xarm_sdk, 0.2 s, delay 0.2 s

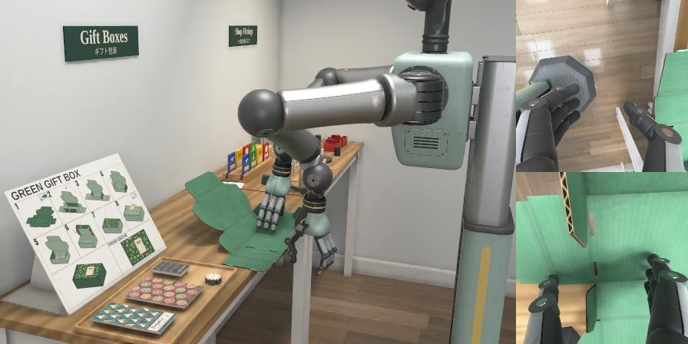R 498 -99 810, 13 1 -99, 1 100 1, 126, tips 0 -76 145, 23 74 147, 0 74 147, -23 74 147. L 317 175 800, 7 0 -100, 98 -21 7, 65, tips 0 42 145, 23 -41 147, 0 -41 146, -23 -41 147. Base. Camera -15 1545 1408, 32 -91 -25, -94 -33 2
right.set_servo_cartesian([497.8, -99.2, 809.9, 179.3, 7.5, 179.2])
right.set_gripper_position(850)
right.move_thumb(0.0, -75.7, 145.4)
right.move_index(23.0, 73.6, 146.9)
right.move_middle(0.0, 73.8, 147.0)
right.move_ring(-23.0, 73.9, 146.9)
left.set_servo_cartesian([316.8, 175.2, 800.1, 176.2, -1.1, 78.2])
left.set_gripper_position(440)
left.move_thumb(0.0, 42.1, 144.7)
left.move_index(23.0, -40.8, 146.5)
left.move_middle(0.0, -40.8, 146.4)
left.move_ring(-23.0, -40.8, 146.6)
base.move(0.0, 0.0, 0.0)

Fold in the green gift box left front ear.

right.set_servo_cartesian([497.6, -100.0, 789.0, 179.2, 7.6, 178.3])
right.set_gripper_position(849)
right.move_thumb(0.0, -75.6, 145.5)
right.move_index(23.0, 73.5, 147.0)
right.move_middle(0.0, 73.7, 147.0)
right.move_ring(-23.0, 73.2, 146.9)
left.set_servo_cartesian([316.8, 174.6, 797.5, 176.1, -1.2, 76.8])
left.set_gripper_position(444)
left.move_thumb(0.0, 41.8, 144.9)
left.move_index(23.0, -41.3, 146.4)
left.move_middle(0.0, -41.4, 146.4)
left.move_ring(-23.0, -41.2, 146.6)
base.move(0.1, -0.1, 0.0)
